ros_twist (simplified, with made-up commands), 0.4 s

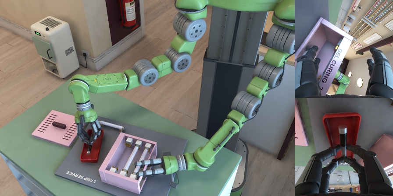R 552 -521 65, 35 19 -92, -24 96 11, 10, tips 18 -13 146, 18 13 146, -18 5 146, -18 -6 145. L 660 -254 100, 46 -89 -1, 44 22 87, 126, tips 18 74 147, 18 -74 147, -18 -74 147, -18 74 147. Base. Camera 1236 15 1077, -68 -26 -69, -31 95 -4

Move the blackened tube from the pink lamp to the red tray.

right_twist: {linear: {x: 0.004, y: 0.001, z: -0.054}, angular: {x: 0.00, y: 0.00, z: 0.00}}
right_gripper: {position: 0.000}
right_thumb: {thumb_x: 0.000, thumb_y: 0.000, thumb_z: 0.000}
right_index: {index_x: 0.000, index_y: 0.000, index_z: 0.000}
right_middle: {middle_x: 0.000, middle_y: 0.000, middle_z: 0.000}
right_ring: {ring_x: 0.000, ring_y: 0.000, ring_z: 0.000}
left_twist: {linear: {x: 0.000, y: 0.000, z: 0.000}, angular: {x: 0.00, y: 0.00, z: 0.00}}
left_gripper: {position: 0.126}
left_thumb: {thumb_x: 0.000, thumb_y: 0.000, thumb_z: 0.000}
left_index: {index_x: 0.000, index_y: 0.000, index_z: 0.000}
left_middle: {middle_x: 0.000, middle_y: 0.000, middle_z: 0.000}
left_ring: {ring_x: 0.000, ring_y: 0.000, ring_z: 0.000}
cmd_vel: {linear: {x: 0.000, y: 0.000}, angular: {z: 0.000}}
